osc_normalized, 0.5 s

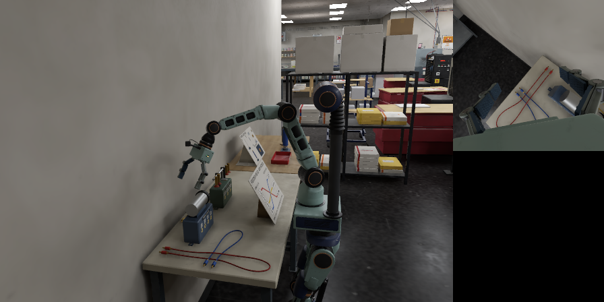R 564 335 1249, 36 39 -85, 80 -60 6, 138. Base. Camera -41 1718 1819, 28 -92 -27, -96 -28 -4

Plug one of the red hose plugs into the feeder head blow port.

[0.293, -0.093, -0.373, -0.069, 0.248, -0.663, -1.00, 0.000, 0.000, 0.000]
